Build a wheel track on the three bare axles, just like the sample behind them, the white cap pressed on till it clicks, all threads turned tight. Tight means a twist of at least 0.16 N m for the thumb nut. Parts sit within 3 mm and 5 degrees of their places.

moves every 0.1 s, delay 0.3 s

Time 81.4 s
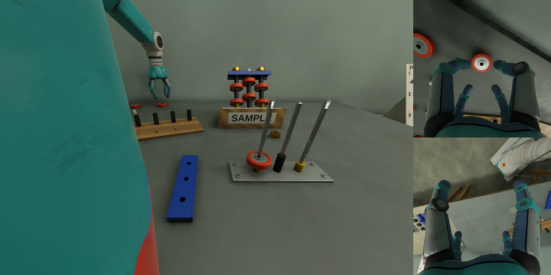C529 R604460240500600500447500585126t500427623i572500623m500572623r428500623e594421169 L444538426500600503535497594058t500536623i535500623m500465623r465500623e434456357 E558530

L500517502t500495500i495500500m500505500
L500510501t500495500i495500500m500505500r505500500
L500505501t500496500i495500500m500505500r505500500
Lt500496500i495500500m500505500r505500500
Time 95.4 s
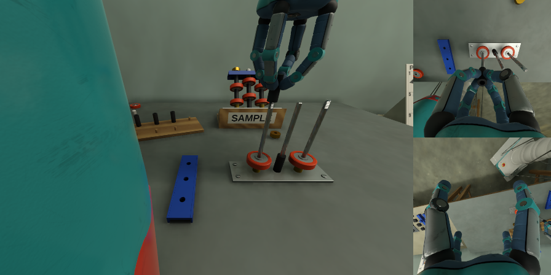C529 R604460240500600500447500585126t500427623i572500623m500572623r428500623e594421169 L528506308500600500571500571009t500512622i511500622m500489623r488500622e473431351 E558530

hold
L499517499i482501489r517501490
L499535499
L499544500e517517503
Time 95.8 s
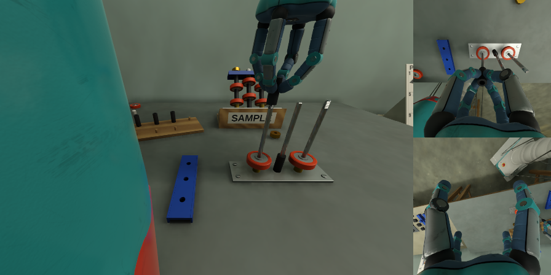C529 R604460240500600500447500585126t500427623i572500623m500572623r428500623e594421169 L527507308500600500571500571009t500512622i511500622m500489623r488500622e473432351 E558530

L499544500t500491496i486501492m500514492r513501493
L498532499t500497499i495500498m500505498r505500498
L498518499t500501500i501500500m500499500r499500500
L499508499t500502500i502500500m500498500r498500500
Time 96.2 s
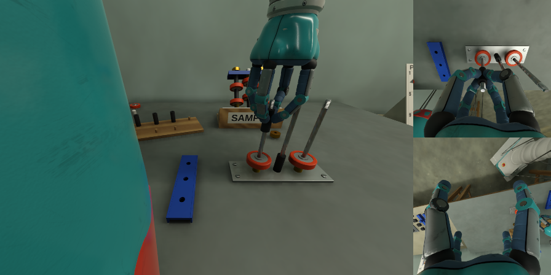C529 R604460240500600500447500585126t500427623i572500623m500572623r428500623e594421169 L528521308500600500571500571009t500512622i511500622m500489623r488500622e478436352 E558530

L499501499t500503499i503500499m500497499r497500499
L499489500t500503500i504500500m500496500r497500500
L499476500t500503499i503500500r497500500
L500462500t500501500i504500500m500496500
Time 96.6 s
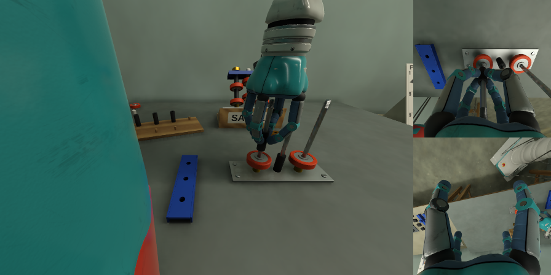C529 R604460240500600500447500585126t500427623i572500623m500572623r428500623e594421169 L528529307500600500571500571014t500515623i513500623m500487623r486500623e482441353 E558530

L499453500t500501500i503500500m500497500r498500500
L497453503t500501501r498500501
L492460507m500498501
L482475519t500501501e465493502
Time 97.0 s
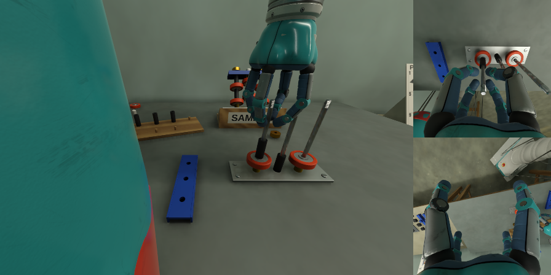C529 R604460240500600500447500585126t500427623i572500623m500572623r428500623e594421169 L527517308500600500570500571020t500517622i517500622m500483623r483500623e478437352 E558530

L471490530r499500500
L462504539
L457513544
L456517545
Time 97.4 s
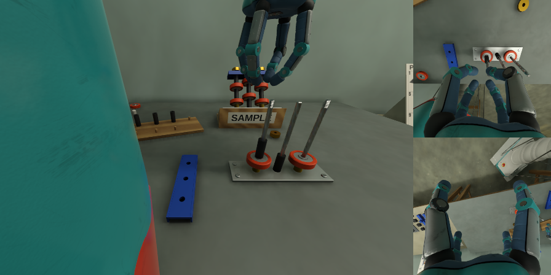C529 R604460240500600500447500585126t500427623i572500623m500572623r428500623e594421169 L522504314500600500570500571024t500519623i519500623m500481623r481500623e466431352 E558530

L457519544
L458520543
L458521544
L458521544
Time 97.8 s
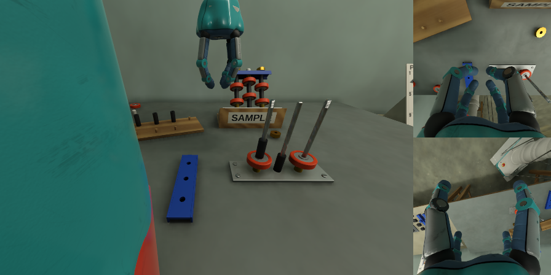C529 R604460240500600500447500585126t500427623i572500623m500572623r428500623e594421169 L504510332500600500570500571024t500519623i519500623m500481623r481500623e440439354 E558530

L458521544
L460520542
L464518538e479508487
L471514531
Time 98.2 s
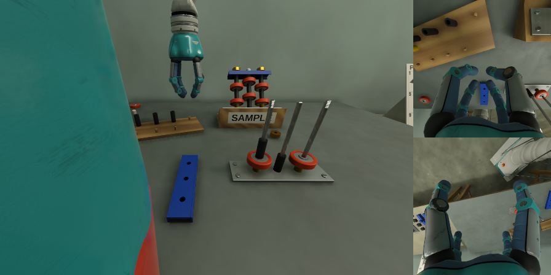C529 R604460240500600500447500585126t500427623i572500623m500572623r428500623e594421169 L489518349500600500570500571024t500519623i519500623m500481623r481500623e418447347 E558530

L479510523
L487505512
hold
hold
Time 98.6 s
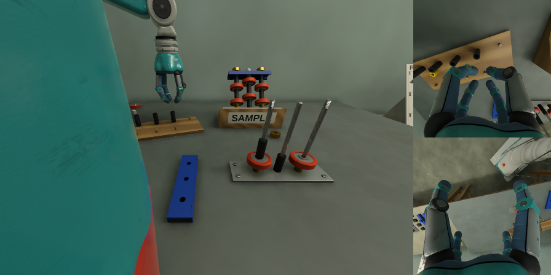C529 R604460240500600500447500585126t500427623i572500623m500572623r428500623e594421169 L472527366500600500570500571024t500519623i519500623m500481623r481500623e409450341 E558530

hold
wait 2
L501499499
hold
hold
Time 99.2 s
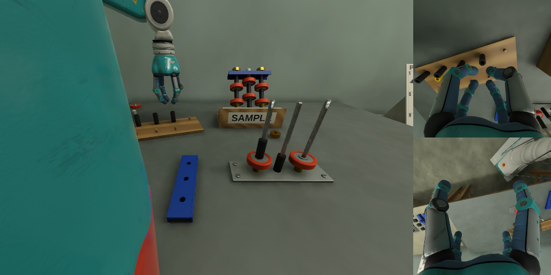C529 R604460240500600500447500585126t500427623i572500623m500572623r428500623e594421169 L470528368500600500570500571024t500519623i519500623m500481623r481500623e407450341 E558530

hold
L499505504
L499512507
L499521506
L499526503t500495500i497500501m500505500r504500500
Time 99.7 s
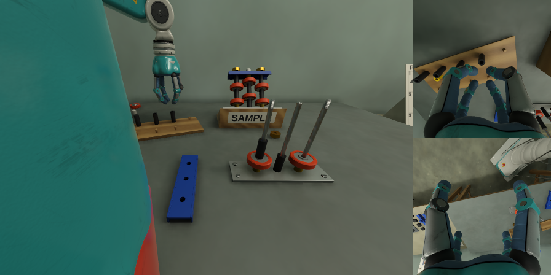C529 R604460240500600500447500585126t500427623i572500623m500572623r428500623e594421169 L470528368500600500570500571024t500519623i519500623m500481623r481500623e408450341 E558530

L499523501i496500501r505500500
L499517500t500494500i495500500m500506500r505500500
L499509500t500494500i494500500m500506500r506500500
Lt500494500i494500500m500506500r506500500
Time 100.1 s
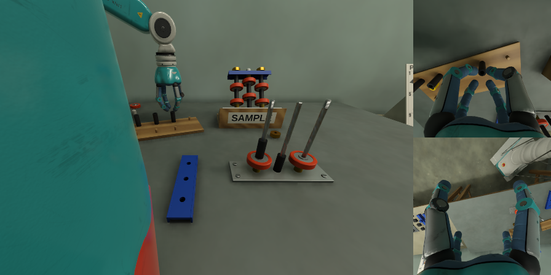C529 R604460240500600500447500585126t500427623i572500623m500572623r428500623e594421169 L470536371500600500571500571022t500518623i518500623m500482624r481500623e412449344 E558530

Lt500500499i494500500m500501500r506500500
L500497499t500496498i495500498m500506497r505500498
L500487499t500490495i488500493m500514492r512500493
L503474497t500485492i481500488m500520488r518500488
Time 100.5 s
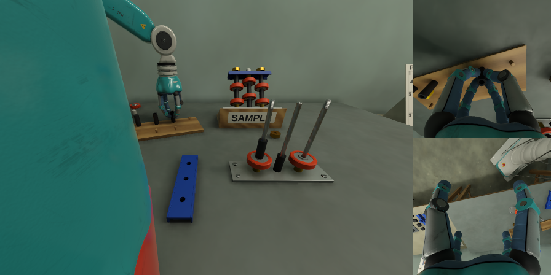C529 R604460240500600500447500585126t500427623i572500623m500572623r428500623e594421169 L470541371500600500570500571011t500512624i513500624m500487624r487500624e414449346 E558530

L512464490t500485491i480500487m500522487r520500487
L522461481m500521487r519500488
L534464473
L542470467t500486492
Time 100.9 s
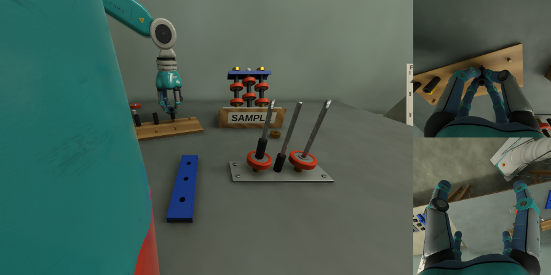C529 R604460240500600500447500585126t500427623i572500623m500572623r428500623e594421169 L471536370500600500570500571009t500511624i512500624m500488624r489500623e412449344 E558530

L545475464
L546479463
L547481462e547485517
L548481462e553483514
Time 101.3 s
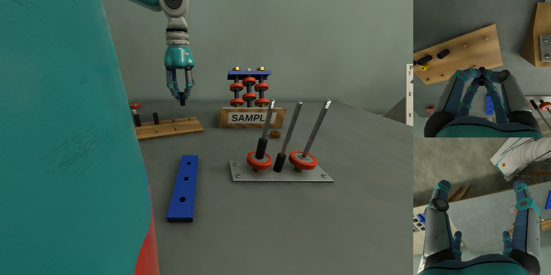C529 R604460240500600500447500585126t500427623i572500623m500572623r428500623e594421169 L482523362500600500570500571009t500511623i512500623m500488623r489500623e416447346 E558530

L547480462500500500500e555482510
L547481462e557483506
L547481462e559483500
L547481462e559484495
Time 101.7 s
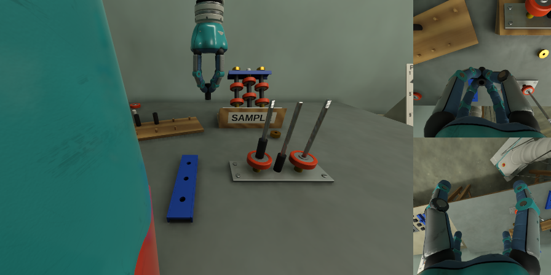C529 R604460240500600500447500585126t500427623i572500623m500572623r428500623e594421169 L505513344500600500571500571009t500511623i512500623m500488623r489500623e435441353 E558530

L547481462e558485490
L547482463e557486485
L543486465
L538490468
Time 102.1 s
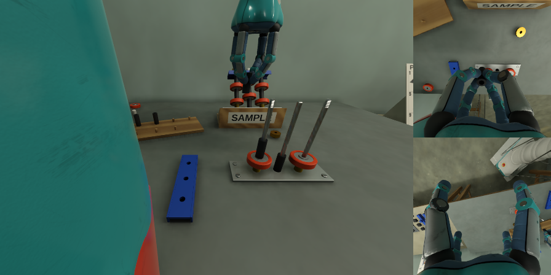C529 R604460240500600500447500585126t500427623i572500623m500572623r428500623e594421169 L525505327499600500571500571009t500511623i512500623m500488623r489500623e460434354 E558530

L530496475
L521501483
L511505491
L504505496
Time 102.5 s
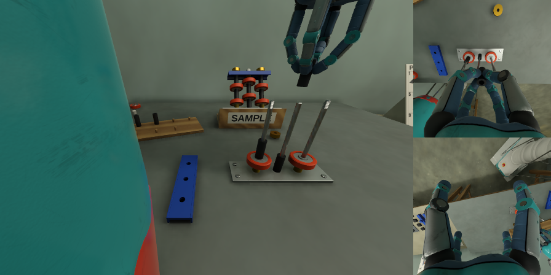C529 R604460240500600500447500585126t500427623i572500623m500572623r428500623e594421169 L544500312499600500571501571009t500511623i512500623m500488623r489500623e483430347 E558530

L500503499
hold
hold
hold
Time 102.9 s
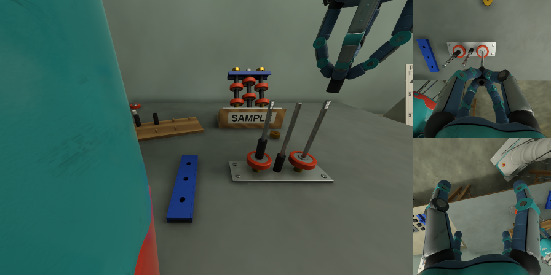C529 R604460240500600500447500585126t500427623i572500623m500572623r428500623e594421169 L550502307500600500571500571009t500511623i512500623m500488623r489500623e490431344 E558530

hold
hold
hold
L498499500
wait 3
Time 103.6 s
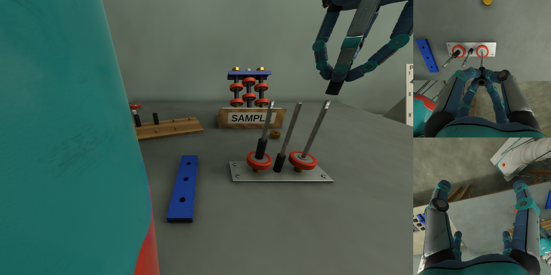C529 R604460240500600500447500585126t500427623i572500623m500572623r428500623e594421169 L550502307500600500571500571009t500511623i512500623m500488623r489500623e490431344 E558530

hold
L500500500
L501502500
L500504499
L499505499
L499505499
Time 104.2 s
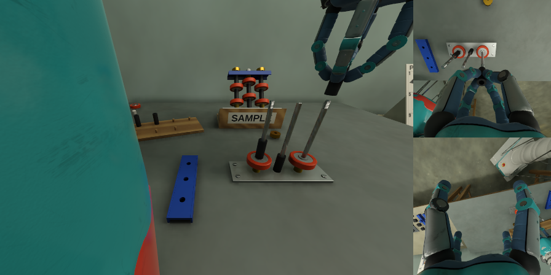C529 R604460240500600500447500585126t500427623i572500623m500572623r428500623e594421169 L550503308500600500571500571009t500511623i512500623m500488623r489500623e490431344 E558530

L499504499
L499503500
hold
hold
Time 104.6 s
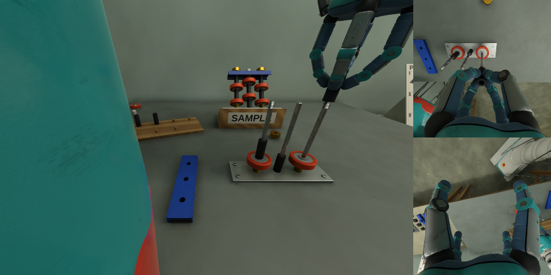C529 R604460240500600500447500585126t500427623i572500623m500572623r428500623e594421169 L550505308500600500571500571009t500511623i512500623m500488623r489500623e491432345 E558530

hold
L500517499
L499536499e511514501
L499547499
L499545500t500490495i484500491m500516491r515500491
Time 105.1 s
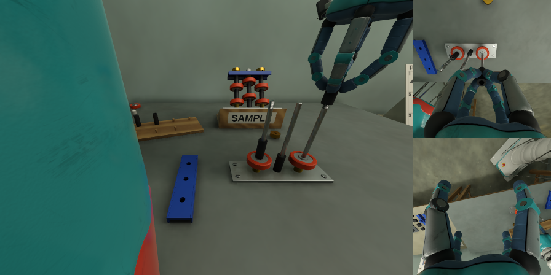C529 R604460240500600500447500585126t500427623i572500623m500572623r428500623e594421169 L550506308500600500571500571009t500511623i512500623m500488623r489500623e491433345 E558530

L499532499t500496498i494500497m500506497r505500497
L499518499t500501500i501500500m500499500r499500500
L499507500t500502500i502500500m500498500r498500500
L499500500t500503500i503500500m500497500r497500500
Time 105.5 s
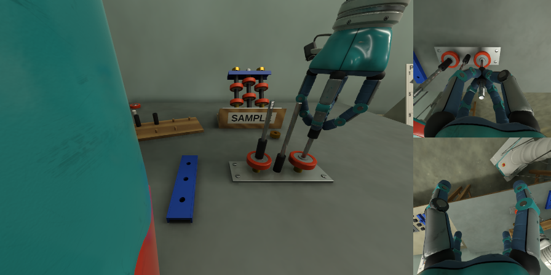C529 R604460240500600500447500585126t500427623i572500623m500572623r428500623e594421169 L550524308500600500571501571009t500511623i512500623m500488624r489500623e496440346 E558530

L499488500t500504500i504500500m500496500r496500500
L499475499t500506500i505500500m500495500r494500500
L499460499r496500500
L499450500
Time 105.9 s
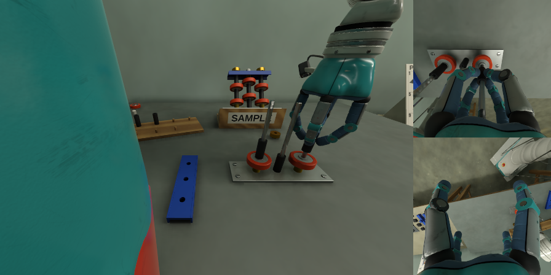C529 R604460240500600500447500585126t500427623i572500623m500572623r428500623e594421169 L550529308500600500571500571014t500513624i514500624m500486624r486500624e498443346 E558530

L495452503
L488461508t500502500i503500500m500497500r497500500e478481501
L475477519501500501500t500511499i511500499m500489499r489500499
L462491530t500516499i516500499m500484499r483500499
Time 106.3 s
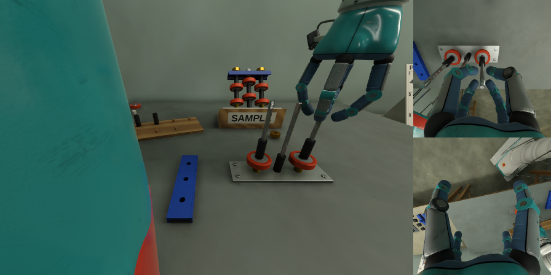C529 R604460240500600500447500585126t500427623i572500623m500572623r428500623e594421169 L550517308500600500571500571024t500519624i518500624m500481624r482500623e493436346 E558530

L452503538i514500500r486500500
L448508541t500507500
L447510541501500500500
L448511540
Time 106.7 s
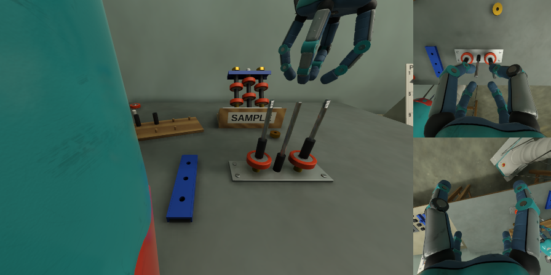C529 R604460240500600500447500585126t500427623i572500623m500572623r428500623e594421169 L540504316499600501570500571043t500529623i527500623m500473623r473500623e479431349 E558530

L448512541
L448512541501500501500
L448512541
L448512541
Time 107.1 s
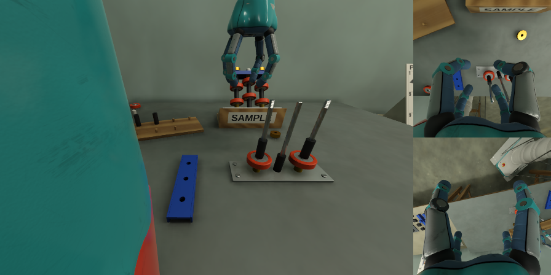C529 R604460240500600500447500585126t500427623i572500623m500572623r428500623e594421169 L518508333500600501570499571057t500536623i535500623m500465623r465500623e452437355 E558530

L448512541
L448512541501500501500
L448512541e460512478
L448511541501501500500e467513479
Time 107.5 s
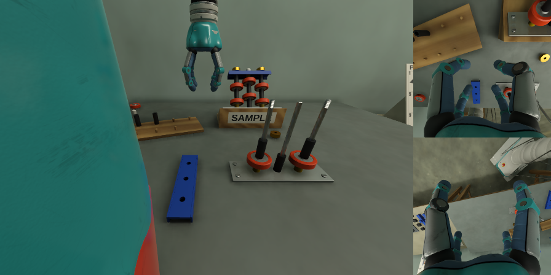C529 R604460240500600500447500585126t500427623i572500623m500572623r428500623e594421169 L496514351499600502570499571058t500536623i536500623m500464623r465500623e426445351 E558530

L449511541501501500500e474510481
L448512542e480507484
L449512541
L449512541502500500500
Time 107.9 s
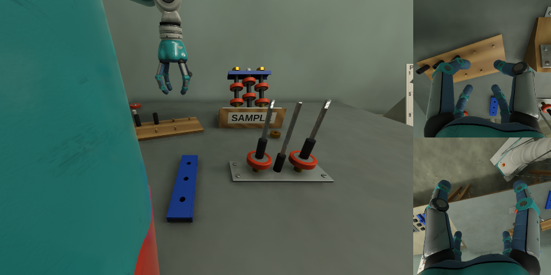C529 R604460240500600500447500585126t500427623i572500623m500572623r428500623e594421169 L474520369499600503571499571058t500536623i536500623m500464623r465500623e408450342 E558530

L448512541
L448512542e501503502
L449512542501500501500e508500508
L449512541e516493513
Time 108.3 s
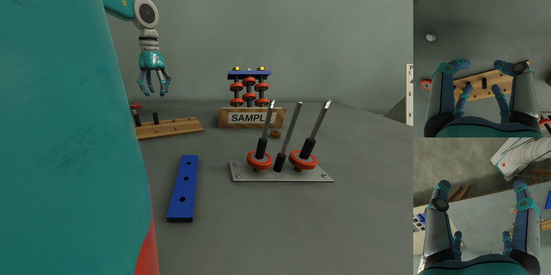C529 R604460240500600500447500585126t500427623i572500623m500572623r428500623e594421169 L452525387499600504571498571058t500536623i536500623m500464623r465500623e402452336 E558530

L450511539e525490519
L454509537e531496524
L462508531
L472505523502500500500
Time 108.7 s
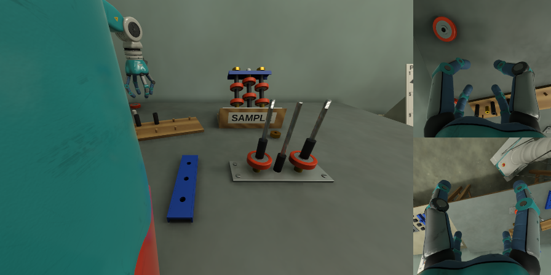C529 R604460240500600500447500585126t500427623i572500623m500572623r428500623e594421169 L429531405498600505570498571058t500536623i536500623m500464623r465500623e406451339 E558530

L485502512
L495499504
hold
L500499500
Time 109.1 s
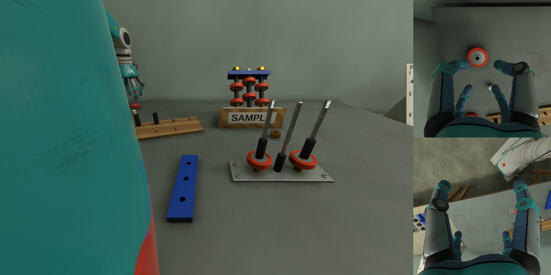C529 R604460240500600500447500585126t500427623i572500623m500572623r428500623e594421169 L413535418498600506571498571058t500536623i536500623m500464623r465500623e418451349 E558530

hold
hold
L499507504
L498516508
L498522507
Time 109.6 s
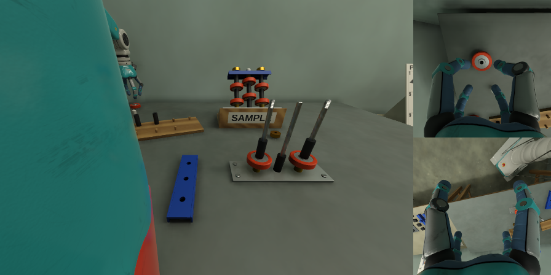C529 R604460240500600500447500585126t500427623i572500623m500572623r428500623e594421169 L412535419498600506571497571058t500536623i536500623m500464623r465500623e419452350 E558530

L499523504t500496500i495500500m500504500r504500500e509519508
L499519501t500495500r505500500e503516504
L498514500t500495500i495500500m500504500r505500500
Lt500495500i495500500m500504500r505500500
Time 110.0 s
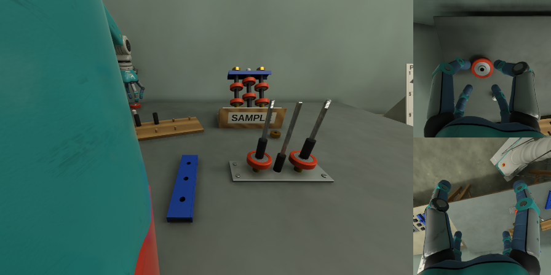C529 R604460240500600500447500585126t500427623i572500623m500572623r428500623e594421169 L411540421498600506571497571058t500536623i536500623m500464623r465500623e425456354 E558530

L500501499t500495500i495500500m500504500r505500500
Lt500495500i494500500m500504500r505500500
L499497499t500499499i497500499m500501500r502500499
L502487497t500494498i490500497m500509498r509500497
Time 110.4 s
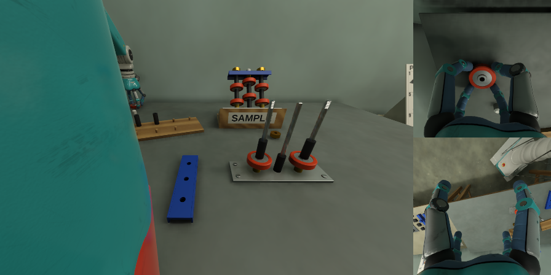C529 R604460240500600500447500585126t500427623i572500623m500572623r428500623e594421169 L411548422498600506571497571047t500530623i530500623m500469623r470500623e427462356 E558530

L507475493t500488495i483500493m500516494r517500493
L518467482t500486495i479500491m500520492r521500492
L530466471
L540471464t500487495e463479469
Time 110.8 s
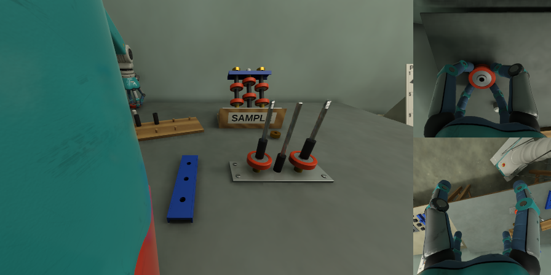C529 R604460240500600500447500585126t500427623i572500623m500572623r428500623e594421169 L412546421498600506571497571044t500528623i528500624m500470623r471500623e425460355 E558530

L544477460
L547482457
L550485456
L549486455
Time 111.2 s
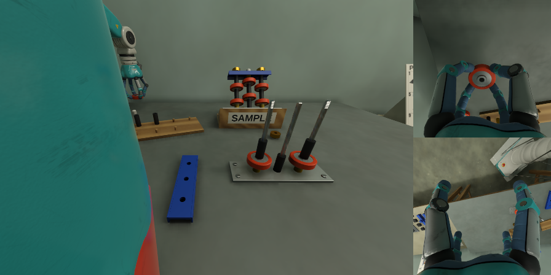C529 R604460240500600500447500585126t500427623i572500623m500572623r428500623e594421169 L424533411498600507570496571042t500527623i527500623m500472623r472500623e411448343 E558530

L549486455
L549486455e499500499
L548487455e503503504
L548486455
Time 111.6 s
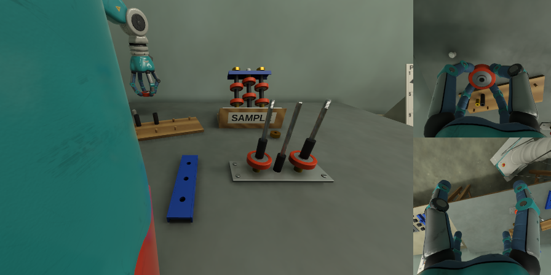C529 R604460240500600500447500585126t500427623i572500623m500572623r428500623e594421169 L444527392498600507571497571042t500527623i527500623m500472623r472500623e405443336 E558530

L548486455
L549486456499500500500
L549486456
L548486456
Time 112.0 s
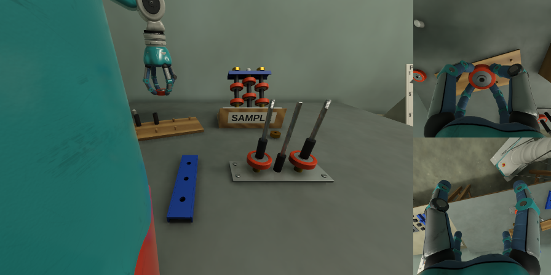C529 R604460240500600500447500585126t500427623i572500623m500572623r428500623e594421169 L465521373498600507571497571042t500527623i527500623m500472623r472500623e406443337 E558530

L548486456
L548486456
L548486456e557502524
L548486456
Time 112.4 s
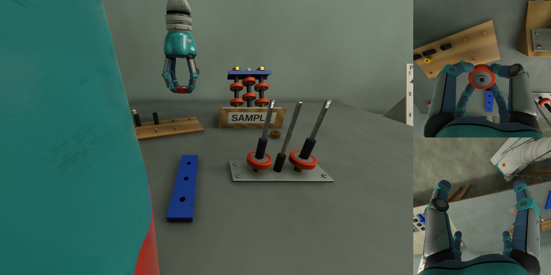C529 R604460240500600500447500585126t500427623i572500623m500572623r428500623e594421169 L486515354497600506571497571042t500527623i527500623m500472623r472500623e417445346 E558530

L549485456
L548486455
L548487456
L545489458
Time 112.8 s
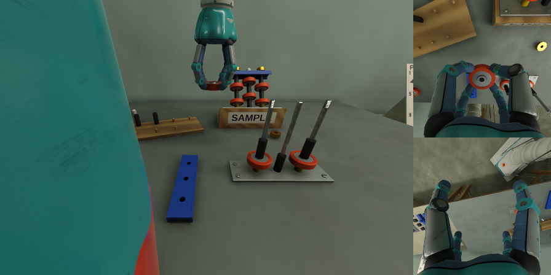C529 R604460240500600500447500585126t500427623i572500623m500572623r428500623e594421169 L505510338498600506571497571042t500527623i527500623m500472623r472500623e441446357 E558530

L541493462e558496488
L532499470
L522503478
L512506488
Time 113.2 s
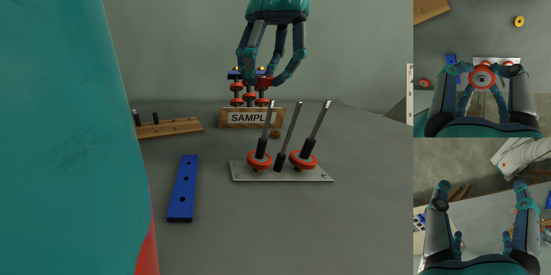C529 R604460240500600500447500585126t500427623i572500623m500572623r428500623e594421169 L528505317497600506571498571042t500527623i527500623m500472623r472500623e471446357 E558530

L505506495
L500504499
hold
L499499500
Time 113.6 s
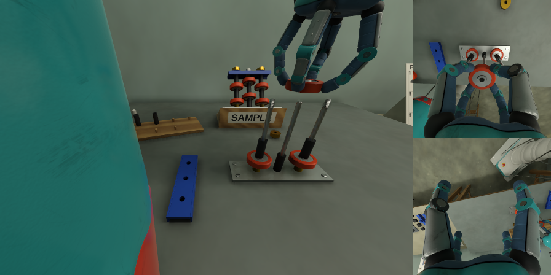C529 R604460240500600500447500585126t500427623i572500623m500572623r428500623e594421169 L539506307497600506571498571042t500527623i527500623m500472623r472500623e486446353 E558530

hold
hold
L499500500
L500501501
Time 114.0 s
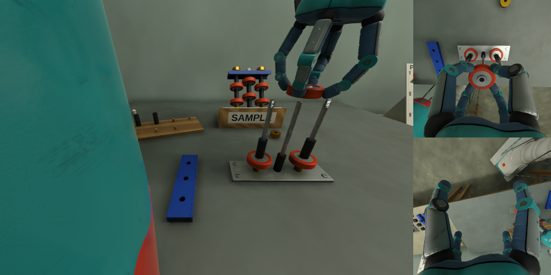C529 R604460240500600500447500585126t500427623i572500623m500572623r428500623e594421169 L539507307498600505570498571042t500527623i527500623m500472623r472500623e487447353 E558530

L500502501
L500503501
L499503500
L499502499
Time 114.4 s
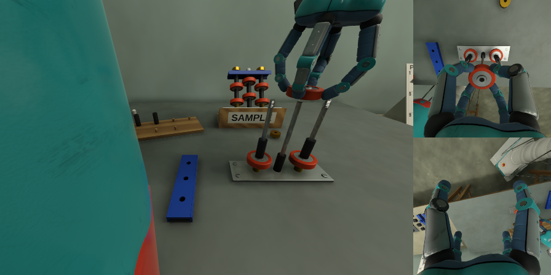C529 R604460240500600500447500585126t500427623i572500623m500572623r428500623e594421169 L539508308498600505570498571042t500527623i527500623m500472623r472500623e487447353 E558530

L499503499
L499503499
L499502500
hold
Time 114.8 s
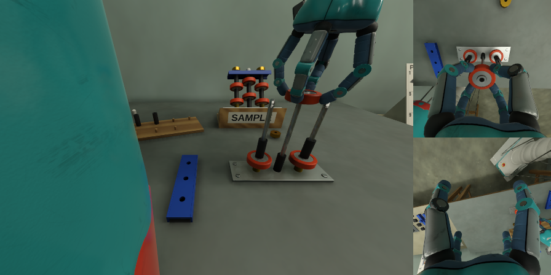C529 R604460240500600500447500585126t500427623i572500623m500572623r428500623e594421169 L539510308498600505571498571042t500527623i527500623m500472623r472500623e487448353 E558530

hold
hold
L500512499
L499526499
L499533499
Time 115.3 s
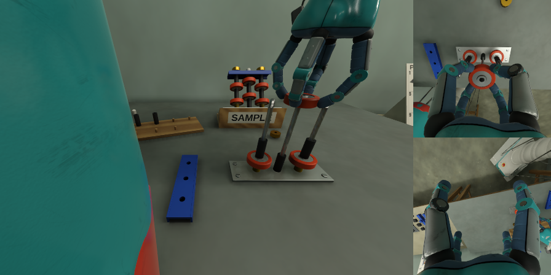C529 R604460240500600500447500585126t500427623i572500623m500572623r428500623e594421169 L539511308498600505571498571042t500527623i527500623m500472623r472500623e487449353 E558530

L499532500t500490497i485500495m499514495r515500495
L499525500t500497499i495500499m500505499r505500499
L499516499t500501500i501500500m500499500r499500500
L499508499t500502500i502500500m500498500r498500500
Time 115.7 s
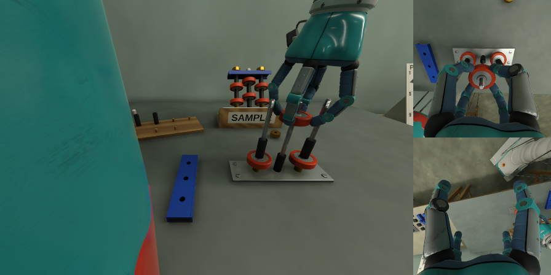C529 R604460240500600500447500585126t500427623i572500623m500572623r428500623e594421169 L539520308498600505571498571042t500527623i527500623m500472623r472500623e489454354 E558530

L499501500t500503500i503500500m500497500r497500500
L499488500t500504500i504500500m500496500r496500500
L500475500t500505500i506500500m500495500r495500500e497485499
L500461499t500504500m500497500e495476498
